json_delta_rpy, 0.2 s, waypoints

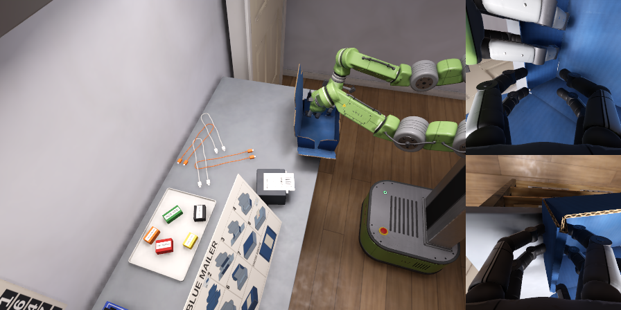R 586 -125 30, 19 19 -96, -10 98 18, 20, tips 18 -3 144, 18 33 146, -18 32 145, -18 -1 144. L 643 -73 77, 27 -57 -78, -9 79 -61, 49, tips 18 32 147, 18 -32 146, -18 -32 147, -18 32 147. Base. Camera 579 966 1036, 27 -55 -79, -94 -32 -9

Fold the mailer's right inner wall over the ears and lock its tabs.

{"right": {"position": {"x": -0.2, "y": 0.5, "z": -3.8}, "rotation": {"roll": 0.4, "pitch": 0.2, "yaw": 0.0}, "grip": 0.05, "thumb": {"thumb_x": 0.0, "thumb_y": 5.6, "thumb_z": -2.6}, "index": {"index_x": 0.0, "index_y": -16.0, "index_z": -5.0}, "middle": {"middle_x": 0.0, "middle_y": -17.0, "middle_z": -4.9}, "ring": {"ring_x": 0.0, "ring_y": 10.6, "ring_z": -4.6}}, "left": {"position": {"x": -0.5, "y": -0.2, "z": -10.0}, "grip": 0.38, "thumb": {"thumb_x": 0.0, "thumb_y": 0.1, "thumb_z": 0.0}, "index": {"index_x": 0.0, "index_y": 0.1, "index_z": 0.1}, "middle": {"middle_x": 0.0, "middle_y": -0.8, "middle_z": -0.6}, "ring": {"ring_x": 0.0, "ring_y": -0.1, "ring_z": 0.1}}, "base": {"forward": -0.4, "left": 0.1, "turn_left": 0.0}}
